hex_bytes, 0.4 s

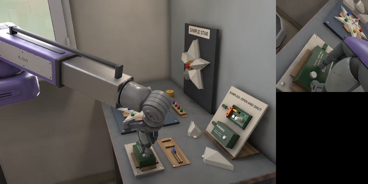R -3 478 640, 2 100 -7, -26 7 96, 12, tips 15 26 122, 15 69 123, 6 37 87, -9 31 78, -18 33 70. Base. Camera 542, -2 38 92, 100 6 0

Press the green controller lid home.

80080D848800800800DEF800800800800800800800800800800800800800800800800800800
